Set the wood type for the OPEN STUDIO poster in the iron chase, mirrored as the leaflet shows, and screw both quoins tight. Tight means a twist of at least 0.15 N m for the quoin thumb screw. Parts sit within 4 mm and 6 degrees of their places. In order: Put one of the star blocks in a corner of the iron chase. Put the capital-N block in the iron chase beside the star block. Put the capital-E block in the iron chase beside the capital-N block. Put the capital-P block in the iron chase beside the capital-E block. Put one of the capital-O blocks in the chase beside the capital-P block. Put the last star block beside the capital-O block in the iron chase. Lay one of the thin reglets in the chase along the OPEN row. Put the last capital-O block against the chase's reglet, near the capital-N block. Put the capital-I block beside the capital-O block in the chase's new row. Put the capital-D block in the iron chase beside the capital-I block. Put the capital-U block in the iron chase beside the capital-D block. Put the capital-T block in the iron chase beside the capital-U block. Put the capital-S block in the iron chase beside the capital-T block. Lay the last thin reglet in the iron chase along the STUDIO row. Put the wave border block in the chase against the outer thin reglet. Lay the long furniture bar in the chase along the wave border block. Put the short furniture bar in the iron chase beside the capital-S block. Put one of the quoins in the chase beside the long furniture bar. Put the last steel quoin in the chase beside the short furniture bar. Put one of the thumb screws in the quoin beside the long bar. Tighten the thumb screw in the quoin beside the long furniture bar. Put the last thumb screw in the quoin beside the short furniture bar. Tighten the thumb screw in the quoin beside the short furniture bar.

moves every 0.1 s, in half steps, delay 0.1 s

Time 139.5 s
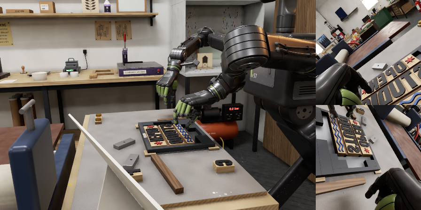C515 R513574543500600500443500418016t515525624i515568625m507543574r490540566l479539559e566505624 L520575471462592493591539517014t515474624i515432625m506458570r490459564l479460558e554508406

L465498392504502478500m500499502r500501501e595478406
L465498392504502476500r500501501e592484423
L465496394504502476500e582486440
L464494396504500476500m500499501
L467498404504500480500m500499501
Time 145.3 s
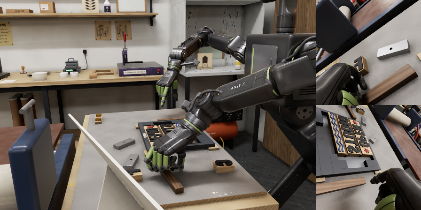C515 R513574542500600500443500418072t515488623i515606624m507543574r490540566l479539559e566505624 L503591416490599496594511532018t517476606i517430607m507457574r490460566l479461560e583514377

L502502498t500497500i500501500r500500499l500500499
Lt501496499i501504499m500500498r500500498l500500498
Lt500494500i500505500m499500500r500500499l500501500
Li500504500r500500501l500500501
Lt500503500i500500501m500500501r500500501
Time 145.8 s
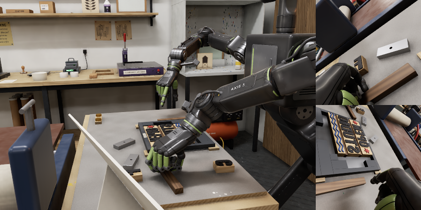C515 R513574542500600500443500418072t515488623i515606624m507543574r490540566l479539559e566505624 L503591416490599496594511532008t517469606i518436608m506457574r490460565l479461559e583514377

Lt501500498i501503498m500500499r500500499l500499499
Lt501496497i502507496m500500497r500500497l501500497
Lt501493497i502508496m500500497l501500497
L502496500m500500497r500500497
L502484500t500491497i500509497m500500497r500500497l501500498
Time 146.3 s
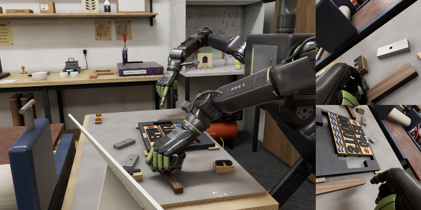C515 R513574542500600500443500418072t515488623i515606624m507543574r490540566l479539559e566505624 L503591416490599496594511532008t518470606i519438607m506457571r490460563l479461557e583514377

L500472500i500509497m500500497r500500497l501500498
L500460500m500500497r500500497l500500498
L503452505m500500497r500500497l500500498
L510450520502502498500
L517452540503502496500t501491495m500500497r500499498l500499498e497470506
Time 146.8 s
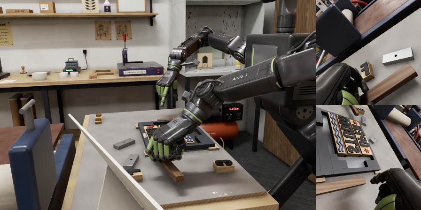C515 R513574542500600500443500418072t515488623i515606624m507543574r490540566l479539559e566505624 L503583417490599497594511532007t517470607i518438608m506457566r490460559l479461554e585511376

L524462566503504496500e478468518
L533474587503504494500
L540488603503506493500m500499499r500499499l500499499
L542494612505506493500
L544498616505506493500e433488555
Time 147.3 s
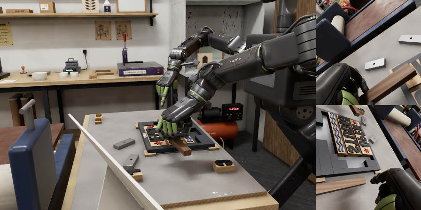C515 R513574542500600500443500418072t515488623i515606624m507543574r490540566l479539559e566505624 L511576438495600500596505528008t518469607i518438608m506456563r490459557l478459552e578505381

L546498616505506493500m500499499r499499499l500499499e431486563
L546502616505506493500e430492570
L544506614505506493500e431500577
L540512603505506493500e439506578
L535518586503506494500e448514570
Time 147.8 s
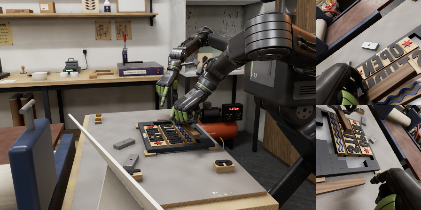C515 R513574543500600500443500418072t515488623i515606624m507543574r490540566l479539559e566505624 L523577470501600504597498523008t518469607i518438608m506455562r490458556l478458551e560503399

L525518562503504496500e463516554
L519516542503502496500e475512536
L510510520
L505500505
hold
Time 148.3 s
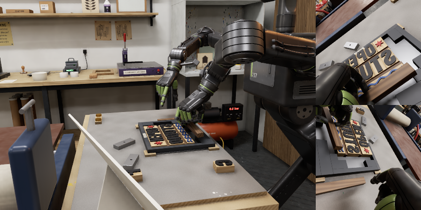C515 R513574543500600500443500418072t515488623i515606624m507543574r490540566l479539559e566505624 L528581483504600506598495521008t518469607i518438608m506455562r490458556l478458551e551506412

hold
L501506496504504499500
L501514496507508497500
L501516496507506497500
L501514496502502500500
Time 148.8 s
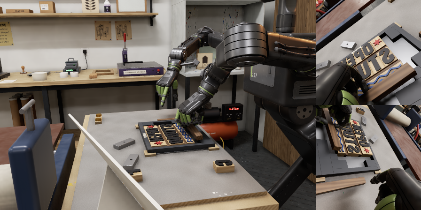C515 R513574543500600500443500418072t515488623i515606624m507543574r490540566l479539559e566505624 L528583482506599509598493517008t518469607i518438608m506455562r490458556l478458551e551507410

L494510497499504506500
L491504496498506512500
L496500489497504514500
L503500484495500513500
L502502488494498513500
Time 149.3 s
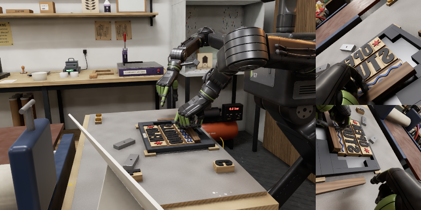C515 R513574543500600500443500418072t515488623i515606624m507543574r490540566l479539559e566505624 L527586481499600507599500514008t519470607i518438608m506455562r490458556l478458551e552510409

L501502496490498512500
L500504498490498510500e487496528
L500504498492500509500
L500502498495500505500t498490495r500499500
L500502498
